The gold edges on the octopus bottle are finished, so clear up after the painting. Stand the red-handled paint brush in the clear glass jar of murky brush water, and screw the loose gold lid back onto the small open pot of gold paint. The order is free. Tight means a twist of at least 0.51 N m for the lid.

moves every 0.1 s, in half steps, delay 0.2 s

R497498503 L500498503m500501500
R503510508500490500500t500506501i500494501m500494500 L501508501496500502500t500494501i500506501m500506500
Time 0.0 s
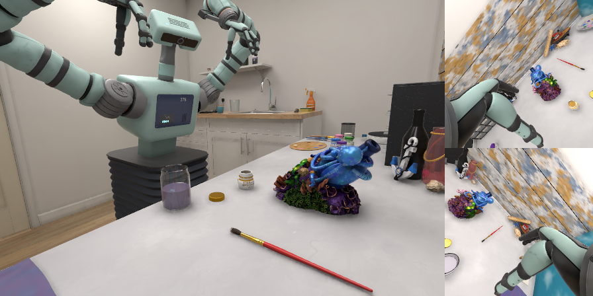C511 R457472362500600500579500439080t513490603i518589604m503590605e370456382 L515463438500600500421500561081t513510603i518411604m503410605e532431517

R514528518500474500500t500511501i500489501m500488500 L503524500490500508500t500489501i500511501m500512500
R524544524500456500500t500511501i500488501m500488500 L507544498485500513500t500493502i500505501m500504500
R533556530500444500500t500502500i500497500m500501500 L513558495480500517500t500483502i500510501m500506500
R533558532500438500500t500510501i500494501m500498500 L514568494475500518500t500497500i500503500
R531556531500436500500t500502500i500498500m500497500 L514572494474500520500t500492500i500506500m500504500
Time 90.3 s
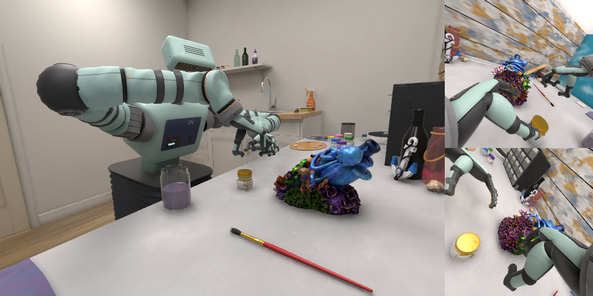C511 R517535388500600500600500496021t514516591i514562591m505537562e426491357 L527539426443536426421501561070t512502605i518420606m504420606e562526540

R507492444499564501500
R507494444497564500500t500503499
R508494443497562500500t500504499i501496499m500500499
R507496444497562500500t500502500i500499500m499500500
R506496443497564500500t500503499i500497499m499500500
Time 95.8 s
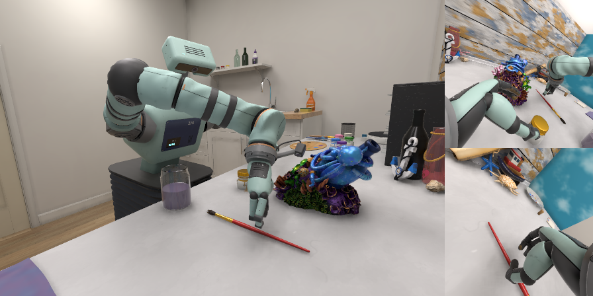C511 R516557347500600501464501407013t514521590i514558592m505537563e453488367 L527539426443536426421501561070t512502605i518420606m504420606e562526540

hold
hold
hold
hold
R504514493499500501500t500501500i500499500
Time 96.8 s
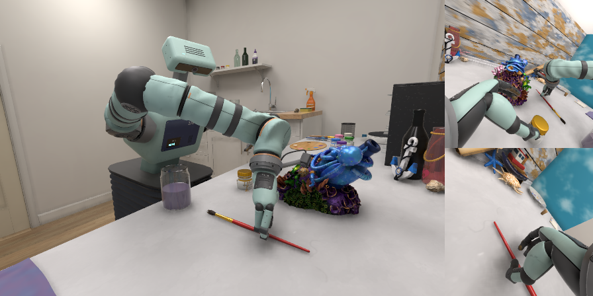C511 R518563345499600500464500407012t514522590i514557592m505537563e456492367 L527539426443536426421500561070t512502605i518420606m504420606e562526540

hold
hold
hold
hold
hold
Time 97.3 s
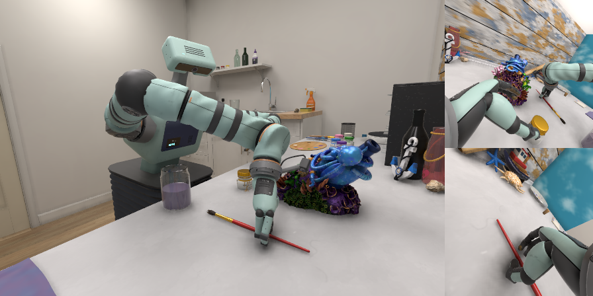C511 R518565345500600499465499406012t514522590i515557592m505537563e456493367 L527539426443536426421501561070t512502605i518420606m504420606e562526540

R499498501
hold
Rt500501500i500498500
Rt500504500i500495500
hold
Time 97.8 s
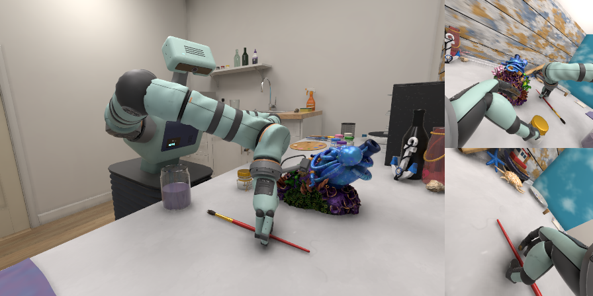C511 R518565345500600499465499406012t514522590i514557592m505537563e456493367 L527539426443536426421501561070t512502605i518420606m504420606e562526540

Rt500504500i500495500
Ri500495500
Ri500495500
Rt500502500i500495500
Rt500502500i500495500
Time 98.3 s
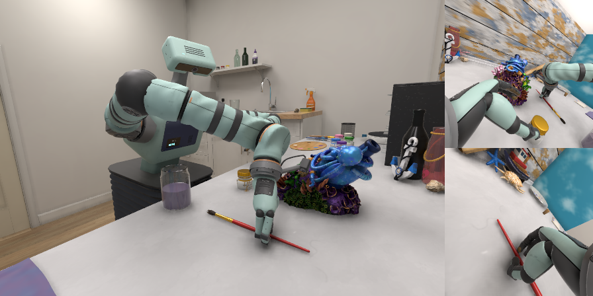C511 R518565345500600499465499406004t514527590i515551591m505537563e456493367 L527539426443536426421501561070t512502605i518420606m504420606e562526540

Rt500503500i500495500
Rt500500499i500499500
Rt501502498i501498498m500500498
R499500501t501503498m500500497
Rt501504499i501497499
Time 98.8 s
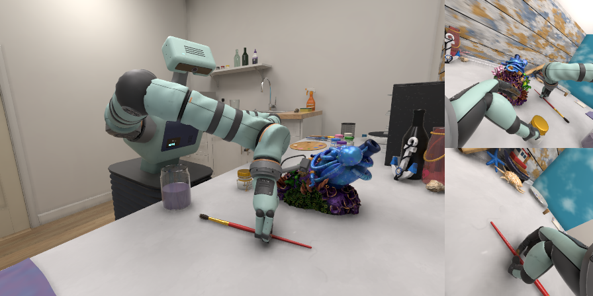C511 R518565345500600499465499406000t514528591i516545592m505537563e456493367 L527539426443536426421501561070t512502605i518420606m504420606e562526540

R497496500m500500497
Rm500500497
Ri500497499
Rt500504499i500496498m500500497
hold
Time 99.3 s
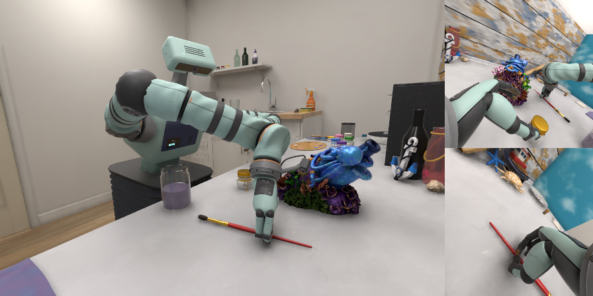C511 R518565345500600499465499406000t515529590i516545591m505537558e456493367 L527539426443536426421501561070t512502605i518420606m504420606e562526540

hold
Rm500501498
hold
R499492501
R499482501
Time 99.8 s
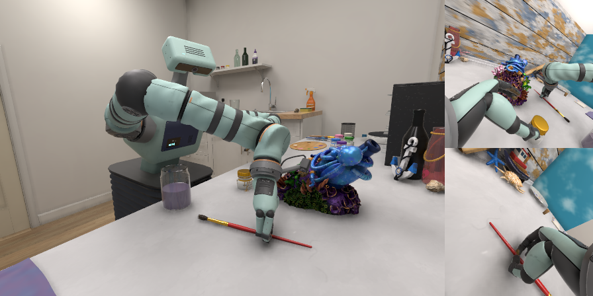C511 R518565345500600499465499406000t515530590i516544591m505537555e456493367 L527539426443536426421501561070t512502605i518420606m504420606e562526540

R497462500
R494442503501500499500
R488422511507494490500
R478408518512486478500
R469402523517480469500
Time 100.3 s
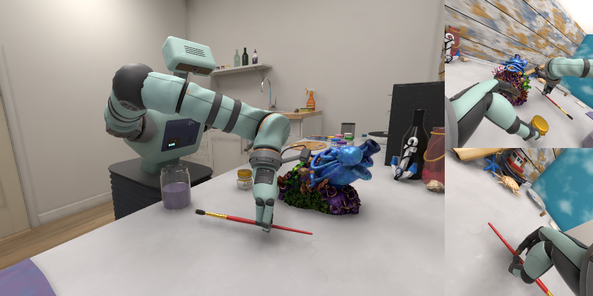C511 R518559345500600500465500406000t515530590i516544591m505538554e454489367 L527539426443536426421500561070t512502605i518420606m504420606e562526540

R466402526521476465500
R466404529522474463500
R467406527522474463500
R467404527522476463500
R466406529521476462500
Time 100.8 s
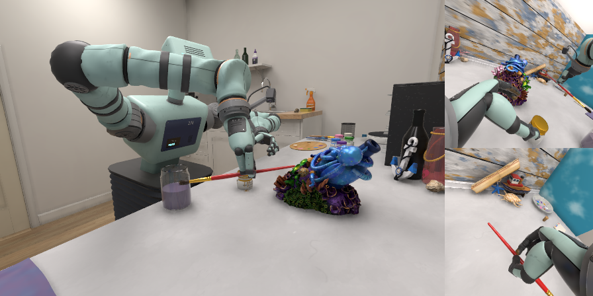C511 R511532352526595518486522403000t515530590i516544591m505538554e428480361 L527539426443536426421501561070t512502605i518420606m504420606e562526540

R466414531521474462500
R463422532522474463500
R462436533522474463500
R462448536521474462500
R459462539521474462500
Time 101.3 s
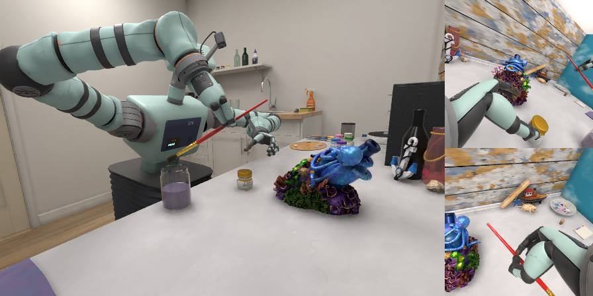C511 R503509360549575543519539410000t515530590i516544591m505538554e403482362 L527539426443536426421501561070t512502605i518420606m504420606e562526540

R458472540522474463500
R458480543522474463500
R458486543522474461500
R458490543522474461500
R460490542521474465500
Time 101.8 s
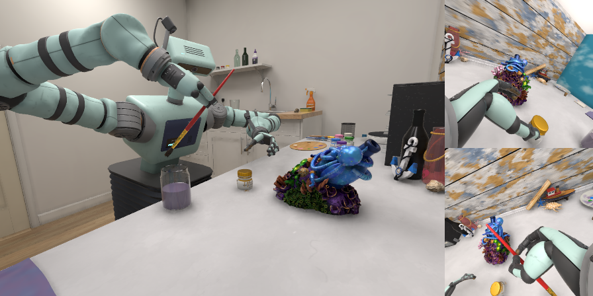C511 R493499372557546568553543427000t514530590i516544591m505538554e383488367 L527539426443536426421501561070t512502605i518420606m504420606e562526540

R468492533517480472500e471528514
R477492522512486478500e485538502
R487494515506492487500e496532496
R495496509504496496500e501512496
R497498506e504502496
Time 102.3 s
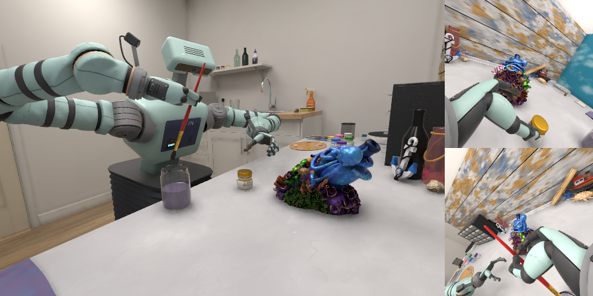C511 R483496381552517584577534446000t514530590i516544591m505538554e371496373 L527539426443536426421500561070t512502605i518420606m504420606e562526540

hold
hold
hold
hold
hold
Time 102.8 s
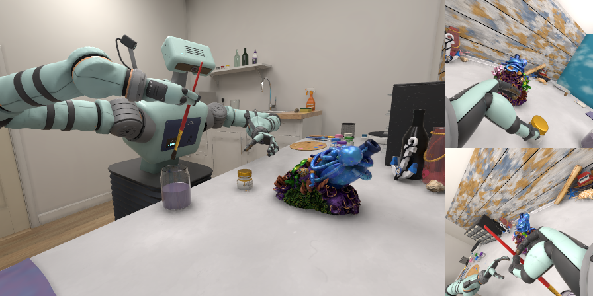C511 R483496382550514585579533448000t514530590i516544591m505538554e370498373 L527539426443536426421501561070t512502605i518420606m504420606e562526540

hold
hold
hold
hold
hold
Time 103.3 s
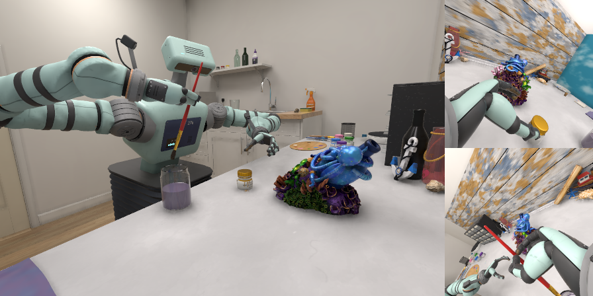C511 R483496382550515585579533448000t514530590i516544592m505538554e371498373 L527539426443536426421501561070t512502605i518420606m504420606e562526540

hold
hold
hold
hold
hold
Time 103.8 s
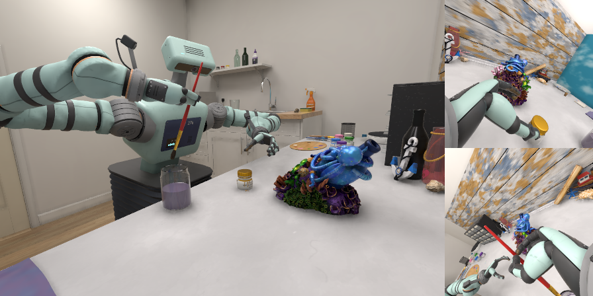C511 R483496382550515585579533448000t514530590i516544592m505538554e371498373 L527539426443536426421501561070t512502605i518420606m504420606e562526540

hold
hold
hold
hold
hold
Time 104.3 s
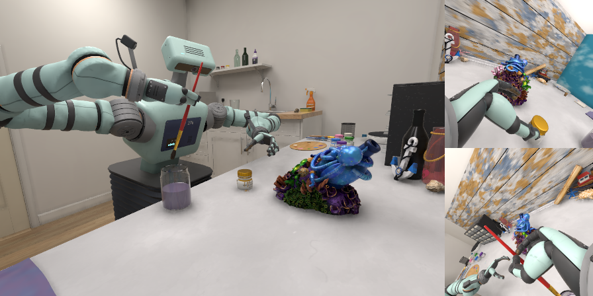C511 R483496382550515585579533448000t514530590i516544592m505538554e371498373 L527539426443536426421501561070t512502605i518420606m504420606e562526540

hold
hold
hold
hold
hold
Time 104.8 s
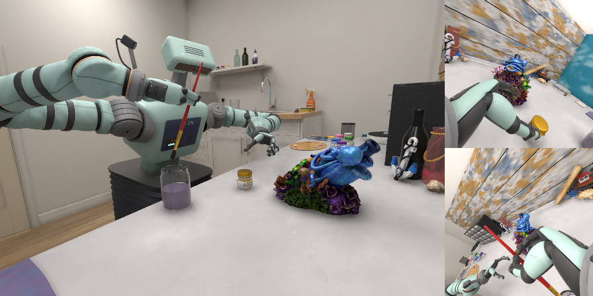C511 R483496382550515585579533448000t514530590i516544592m505538554e371498373 L527539426443536426421501561070t512502605i518420606m504420606e562526540

hold
hold
hold
hold
hold
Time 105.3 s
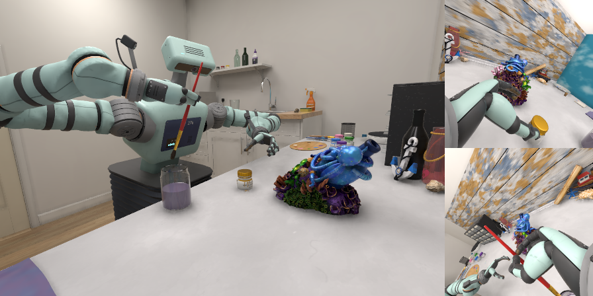C511 R483496382550515585579533448000t514530590i516544592m505538554e371498373 L527539426443536426421501561070t512502605i518420606m504420606e562526540

hold
hold
hold
hold
hold
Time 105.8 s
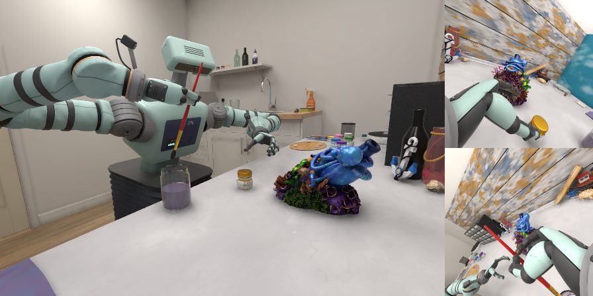C511 R483496382550515585579533448000t514530590i516544592m505538554e371498373 L527539426443536426421501561070t512502605i518420606m504420606e562526540

hold
hold
hold
hold
hold
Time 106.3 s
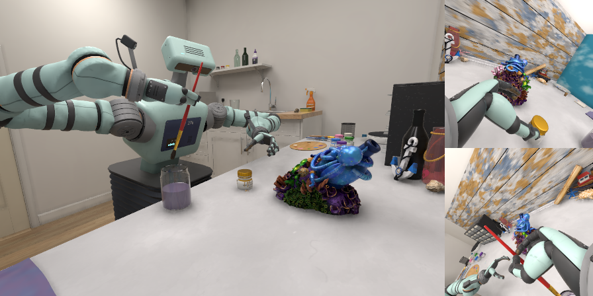C511 R483496382550515585579533448000t514530590i516544592m505538554e371498373 L527539426443536426421501561070t512502605i518420606m504420606e562526540

hold
hold
hold
hold
hold
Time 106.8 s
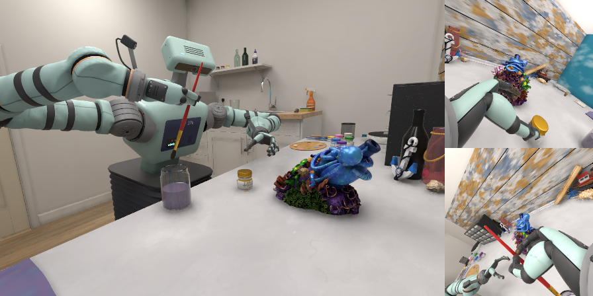C511 R483496382550515585579533448000t514530590i516544592m505538554e371498373 L527539426443536426421501561070t512502605i518420606m504420606e562526540

hold
hold
hold
R502520510
R505546515
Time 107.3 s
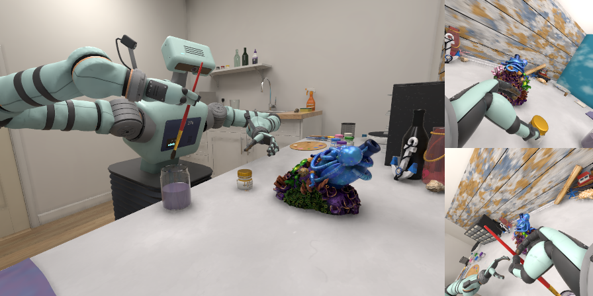C511 R483496382550515585579533448000t514530590i516544592m505538554e371498373 L527539426443536426421501561070t512502605i518420606m504420606e562526540

R499564510
R490574505
R485576502 L499496501
R482570502
R485556502
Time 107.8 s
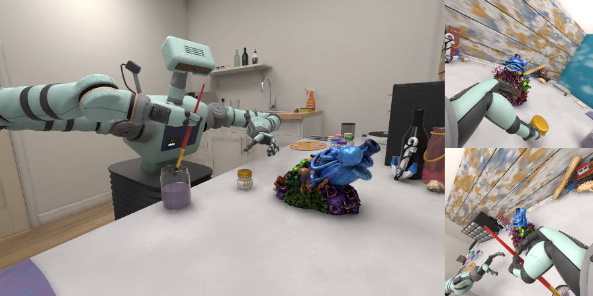C511 R483510384550514585579533448000t514530590i516544592m505538554e369500374 L527539426443536426421500561070t512502605i518420606m504420606e562526540

R489540503
R494528503
R497520503t501503499i500497499
R499508501t500501500i500499500
R499500501t500499500i500501500
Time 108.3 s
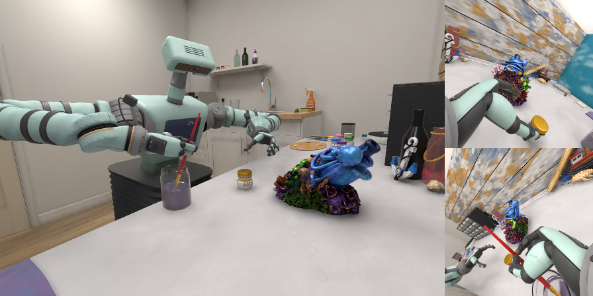C511 R479525384551514585579533448000t514530590i516544592m505538554e367503375 L527539426443536426421501561070t512502605i518420606m504420606e562526540

Rt500498500
Rt500498500i500502500
Rt500497500i500504500
Rt500492500i499510500m500499504
Rt499491500i498512500m500500505
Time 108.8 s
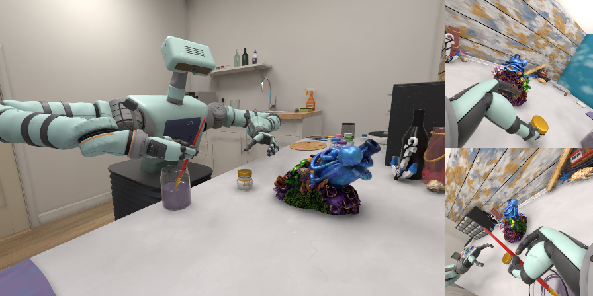C511 R479526384550515585579533448000t515529591i516545592m505538554e367504375 L527539426443536426421501561070t512502605i518420606m504420606e562526540

Rt500494500m500500505
Rm500500504
Rm500499503
hold
Rm500500502
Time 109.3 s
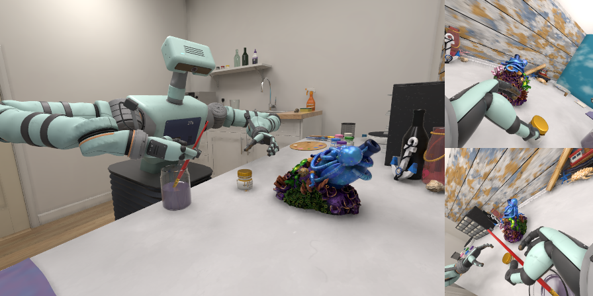C511 R479526384550515585579533448015t514520591i514558592m505537560e367504375 L527539426443536426421501561070t512502605i518420606m504420606e562526540

Rm500500501
hold
hold
R485488478t499499500i500501500
R469476453t499493500i499507499e488534511
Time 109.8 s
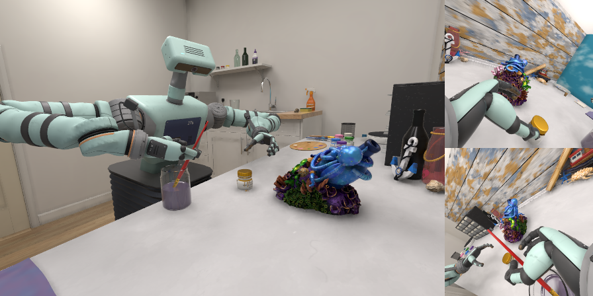C511 R479526384550515585579533448015t514520591i514559592m505537562e367504375 L527539426443536426421501561070t512502605i518420606m504420606e562526540

R462456444t498489501i499512501e486536512
R463440445t499487506i499515506e494532503
R471442458t499489506e504522498
R480454471i500506504e508516494
R491472486t500496502
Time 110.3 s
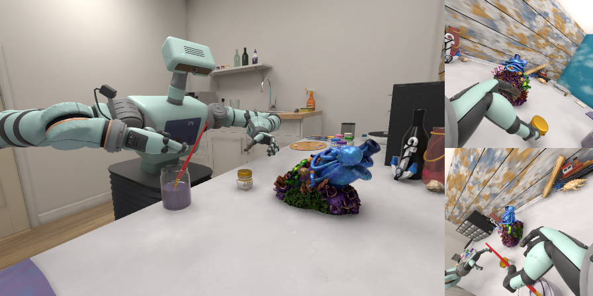C511 R472518372551515585578533448030t513510592i513570594m505537562e364511378 L527538426443536426421501561070t512502605i518420606m504420606e562526540

hold
hold
hold
hold
hold
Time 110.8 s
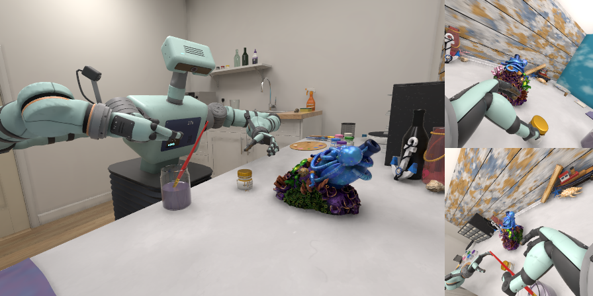C511 R470512368550515585578533448041t513503597i513576598m505537562e365513378 L527539426443536426421500561070t512502605i518420606m504420606e562526540

R499496504
hold
R500496503
hold
hold
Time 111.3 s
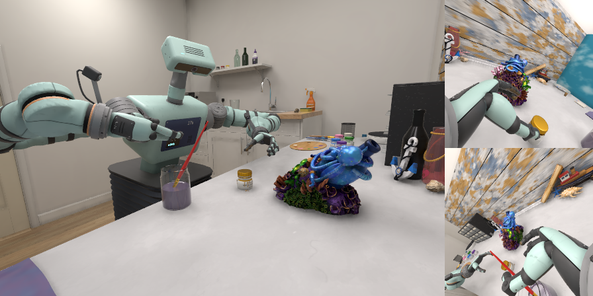C511 R470512368550515585579533448041t513503597i513576598m505537562e365513378 L527539426443536426421501561070t512502605i518420606m504420606e562526540

hold
hold
hold
hold
hold
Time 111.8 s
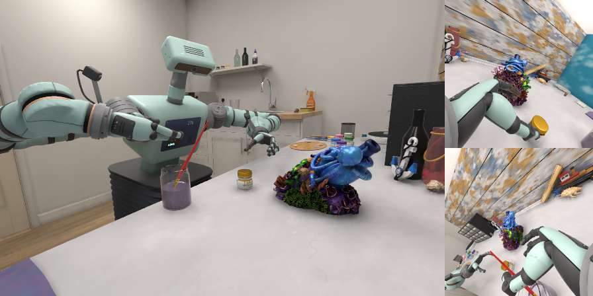C511 R470512368550515585579533448041t513503597i513576598m505537562e365513378 L527539426443536426421501561070t512502605i518420606m504420606e562526540

hold
hold
hold
hold
hold
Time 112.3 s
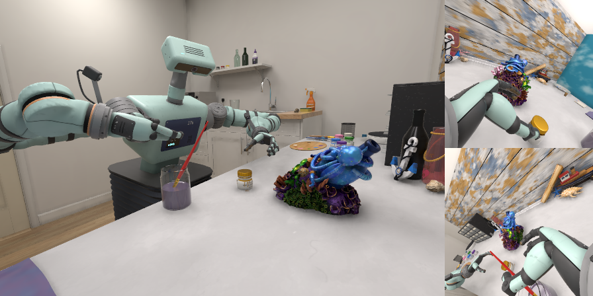C511 R470512368550515585579533448041t513503597i513576598m505537562e365513378 L527539426443536426421501561070t512502605i518420606m504420606e562526540

hold
hold
hold
hold
hold
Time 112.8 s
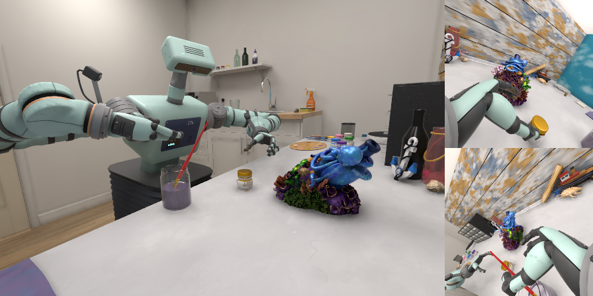C511 R470512368550515585579533448041t513503597i513576598m505537562e365513378 L527539426443536426421501561070t512502605i518420606m504420606e562526540

hold
hold
hold
hold
hold
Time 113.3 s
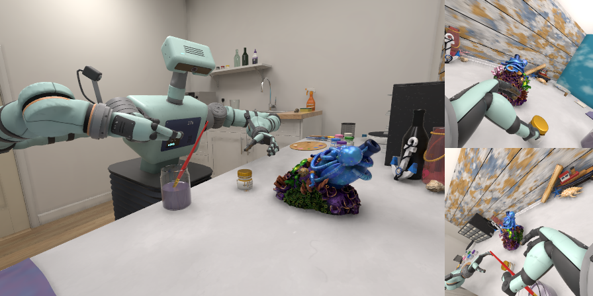C511 R470512368550515585579533448041t513503597i513576598m505537562e365513378 L527539426443536426421501561070t512502605i518420606m504420606e562526540

hold
hold
hold
hold
hold
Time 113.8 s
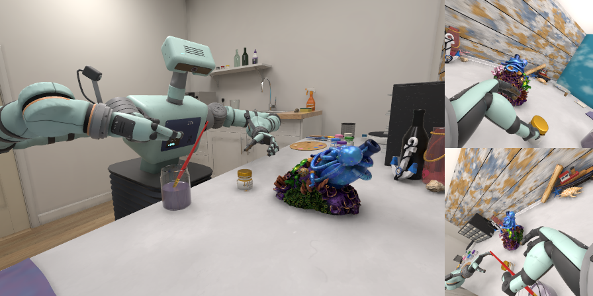C511 R470512368550515585579533448041t513503597i513576598m505537562e365513378 L527539426443536426421501561070t512502605i518420606m504420606e562526540

done
